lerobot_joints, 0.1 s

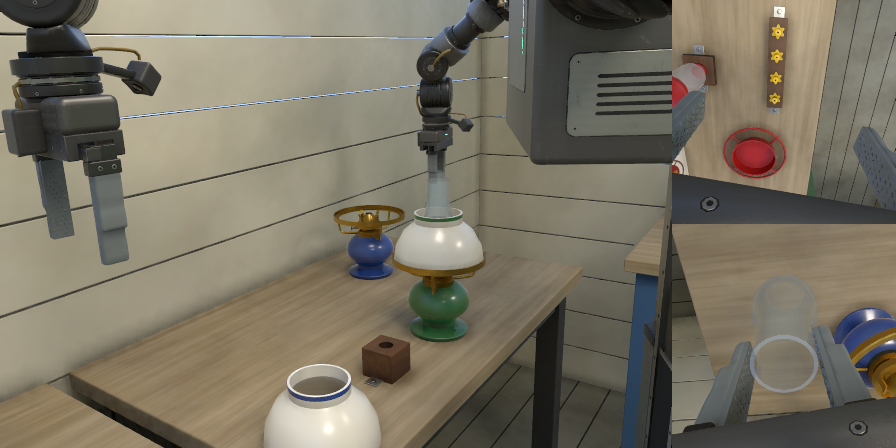R joints -5 101 -38 80 -48 17 101, 259 -754 993, 0 0 -100, 31 95 0, 43. L joints 120 35 -128 106 -65 18 -148, 519 298 1143, 0 0 -100, -82 57 0, 110. Torso joints 877. Base. Camera 193 747 1279, 21 -94 -26, -98 -20 -5
{"right_j1.pos": -5.4, "right_j2.pos": 101.0, "right_j3.pos": -38.1, "right_j4.pos": 80.2, "right_j5.pos": -48.3, "right_j6.pos": 17.5, "right_j7.pos": 101.4, "right_grip.pos": 39, "left_j1.pos": 120.2, "left_j2.pos": 35.0, "left_j3.pos": -127.8, "left_j4.pos": 106.1, "left_j5.pos": -64.9, "left_j6.pos": 18.1, "left_j7.pos": -148.0, "left_grip.pos": 100, "t1.pos": 877.0, "forward.pos": 0.0, "left.pos": 0.0, "turn_left.pos": 0.0}

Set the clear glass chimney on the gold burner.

{"right_j1.pos": -17.6, "right_j2.pos": 101.4, "right_j3.pos": -17.5, "right_j4.pos": 71.1, "right_j5.pos": -59.3, "right_j6.pos": 20.9, "right_j7.pos": 94.8, "right_grip.pos": 30, "left_j1.pos": 120.1, "left_j2.pos": 35.2, "left_j3.pos": -127.9, "left_j4.pos": 106.1, "left_j5.pos": -64.8, "left_j6.pos": 18.0, "left_j7.pos": -148.2, "left_grip.pos": 100, "t1.pos": 878.0, "forward.pos": -0.1, "left.pos": 0.0, "turn_left.pos": 0.0}
